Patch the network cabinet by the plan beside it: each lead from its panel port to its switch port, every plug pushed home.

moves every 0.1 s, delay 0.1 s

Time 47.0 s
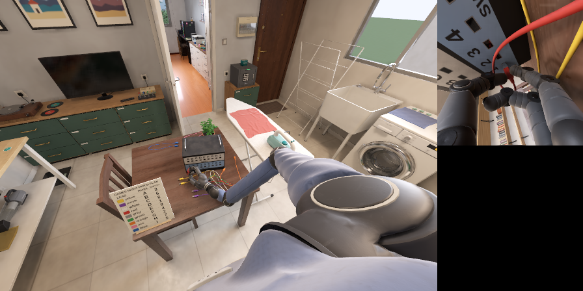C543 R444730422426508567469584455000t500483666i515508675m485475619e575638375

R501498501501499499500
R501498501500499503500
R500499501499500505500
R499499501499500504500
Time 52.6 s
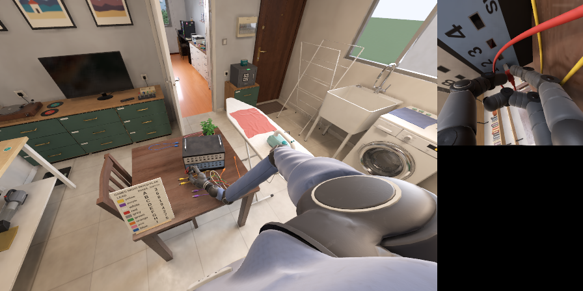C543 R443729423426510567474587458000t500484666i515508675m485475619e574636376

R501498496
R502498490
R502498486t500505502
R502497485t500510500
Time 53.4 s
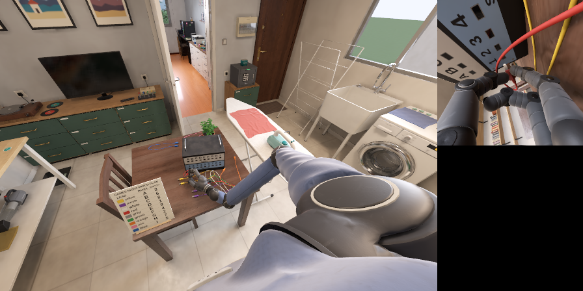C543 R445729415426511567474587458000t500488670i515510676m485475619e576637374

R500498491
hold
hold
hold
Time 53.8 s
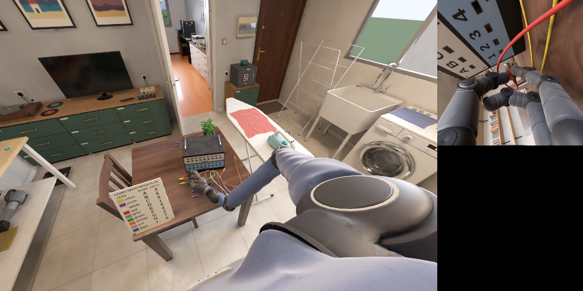C543 R445728413426510567474587458000t500488670i515510676m485475619e576637374

R504498494492500500500
R508498491482500498500
R509497491475500496500e531459518
R508496492472499494500e531450521
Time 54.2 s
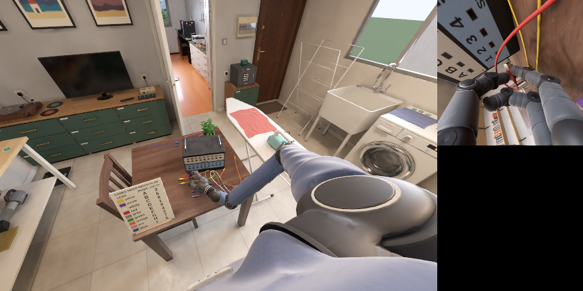C543 R448729410427526563475576440000t500488670i515510676m485475619e584629378

R505496493474497489500e526447521
R504496495478495485500e520447521
R503496496481494483500e511451520
R503496496484494481500e503456519
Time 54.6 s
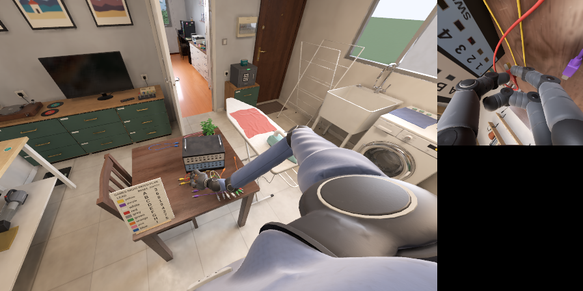C543 R449729407432556547490556418000t500488670i515510676m485475619e592610386

R502495497486494480500e492459520
R500496497486493479500
R500496498486493478500
R500496497486493477500
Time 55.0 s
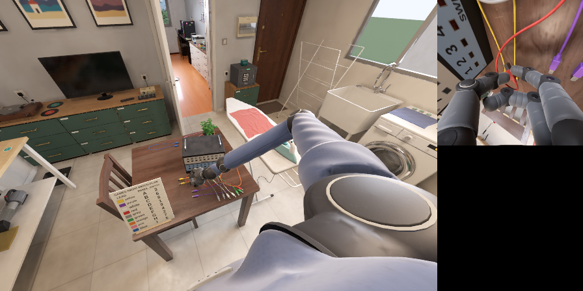C543 R450729406448580529511540409000t500488670i515510676m485475619e586596393

R500496496486493475500
R499496495485493473500
R498497495484497472500e422480519
R498497494483501471500
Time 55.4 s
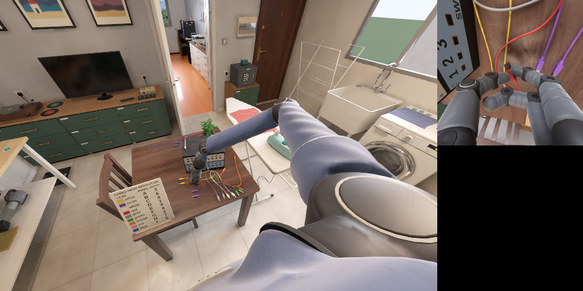C543 R451730403477597507529514405000t500488670i515510676m485475619e563587401

R497497493483509474500
R497497492485519480500
R499498491489527488500
R499498492494531494500
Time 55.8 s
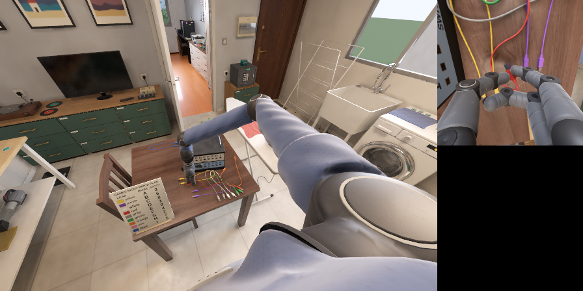C543 R452729400502599488506488401000t500488670i515510676m485475619e544588402

R499499493497533498500
R498499494499533499500
R498500495500533500500e515512496
R496499495500533500500e516510496
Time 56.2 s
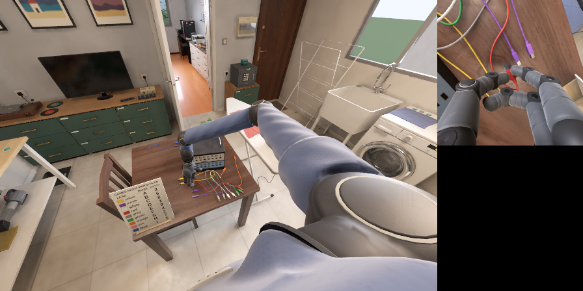C543 R451730398498599486459486410000t500488670i515510676m485475619e548594400

R496498494500533501500e517511496
R498499495500533501500
R498499495500533501500
R497499495501533500500
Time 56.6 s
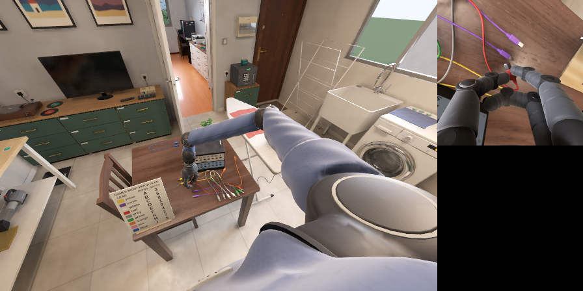C543 R450730396491599488421485440000t500488670i515510676m485475619e555598398

R497499495501533500500
R496499495500533501500
R497499495500533501500e510510495
R497499494500533500500
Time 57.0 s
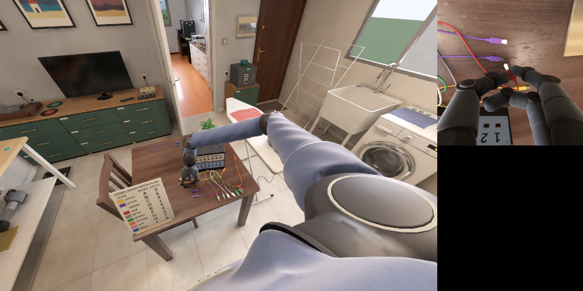C543 R448730395486599494402486484000t500488670i515510676m485475619e560604396

R497499495501533500500
R496499495501533500500
R497499494501533501500
R496499495501533501500e500510496
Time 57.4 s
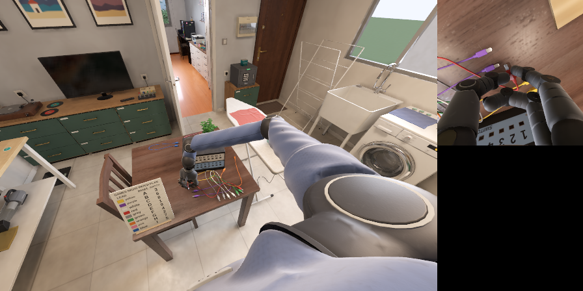C543 R446730394485599502406485532000t500488670i515510676m485475619e561609394

R497500494500532500500
R495499495500532500500
R495500494500533500500
R496500494499533501500
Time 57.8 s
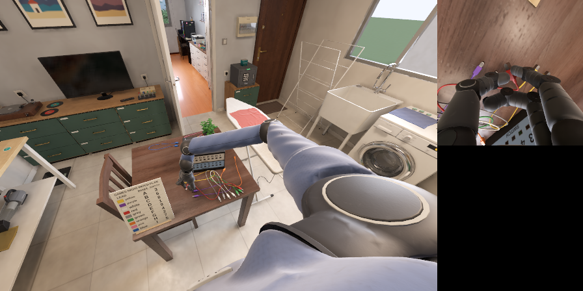C543 R445730392488599508432486572000t500488670i515510676m485475619e559614392

R496499495498533501500e495511495
R497500495497533502500e496510495
R496501495496532504500e502511494
R496501495495531506500e509513493
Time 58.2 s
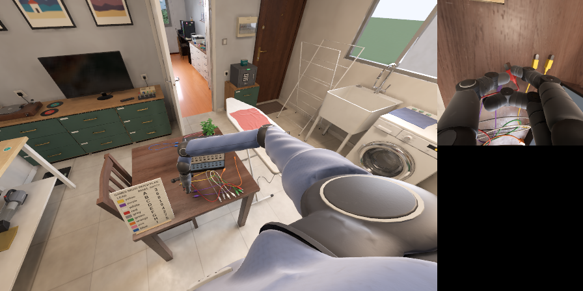C543 R444731390489599509474488596000t500488670i515510676m485475619e558618390

R497501496496527507500e513511493
R498500497497518506500
R499500497498512505500
R499500498498510504500e512513491
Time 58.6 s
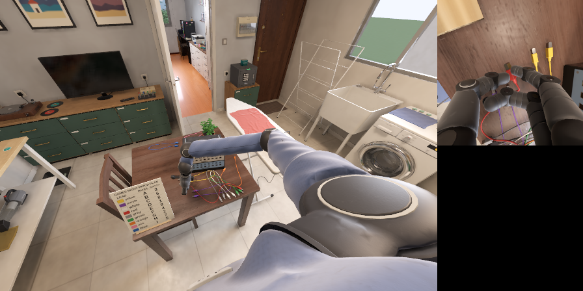C543 R442732389483598508505493600000t500488670i515510676m485475619e563622387

R499500498498510504500e514525483
R499500497499510504500e516538473
R499501496499511505500e518545465
R500501496499512507500e519545462
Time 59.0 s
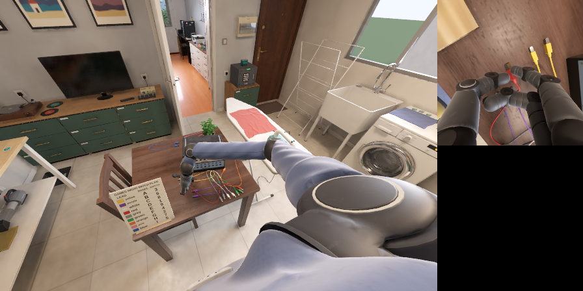C543 R442732389478597508520497598000t500488670i515510676m485475619e568636377

R500502497499513507500e520542461
R499502497499513508500e518538461
R498502496499514509500e521533462
R498504496500519514500
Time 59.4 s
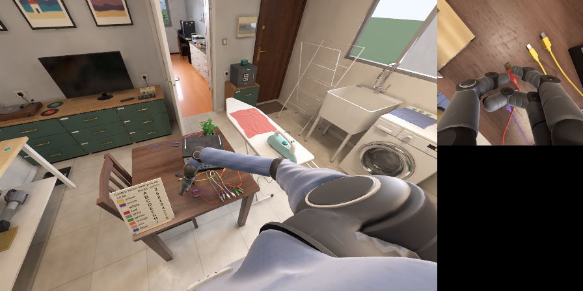C543 R441733388469595510539503592000t500488670i515510676m485475619e576652362

R497505495501523519500
R497505495503522522500
R495505495504519523500
R490508497506514524500
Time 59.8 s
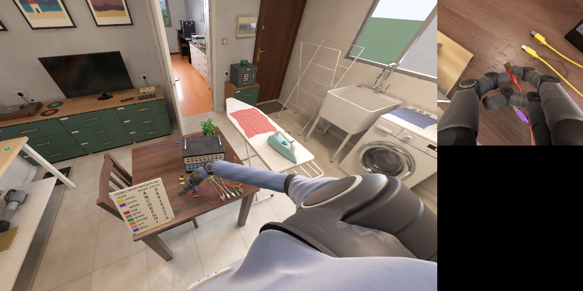C543 R438735387450583523562517576000t500488670i515510676m485475619e592660345

R485511499507509524500
R483511501506504518500e509512474
R481509503e494509490
R485506503e490507497
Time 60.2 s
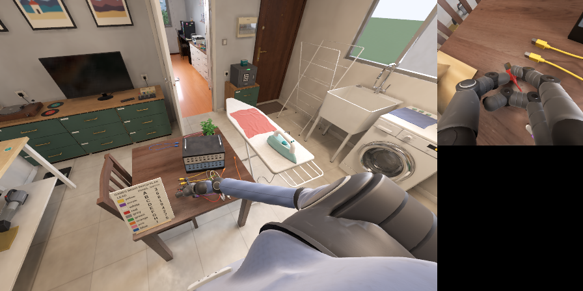C543 R432740389434568532563527572000t500488670i515510676m485475619e596665335

R491503499e494504498
Re499501499
hold
hold
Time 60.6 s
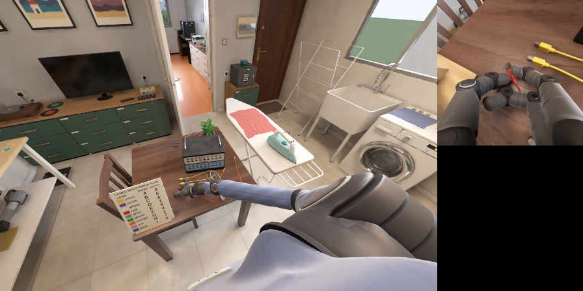C543 R430740389434567532563527572000t500488670i515510676m485475619e595667334

hold
hold
R499503499
R499505499
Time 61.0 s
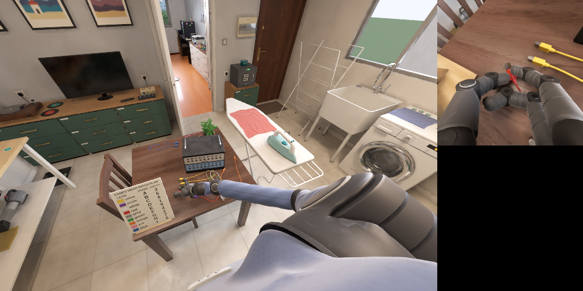C543 R429740389434567533563527573000t500488670i515509676m485475619e594667334

R500507498
R500509498
Rt500499498
Rt500498498
